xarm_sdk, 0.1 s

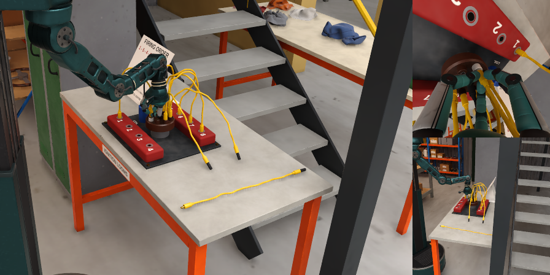R 397 406 985, -18 42 -89, -37 81 46, 10, tips 0 -11 151, 12 7 151, -12 7 151. Base. Camera 270 -1473 1952, 17 85 -50, 99 -16 6
arm.set_servo_cartesian([397.0, 405.5, 985.3, 152.9, 0.7, -155.6])
arm.set_gripper_position(56)
arm.move_thumb(0.0, -11.2, 150.6)
arm.move_index(12.4, 7.2, 150.8)
arm.move_middle(-12.2, 7.0, 150.6)
base.move(0.0, 0.0, 0.0)

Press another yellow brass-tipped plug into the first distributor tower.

arm.set_servo_cartesian([396.0, 405.8, 971.2, 153.3, 0.2, -155.7])
arm.set_gripper_position(106)
arm.move_thumb(0.0, 12.0, 135.3)
arm.move_index(-17.5, -10.8, 127.2)
arm.move_middle(17.8, -9.9, 127.0)
base.move(-0.2, 0.0, 0.0)
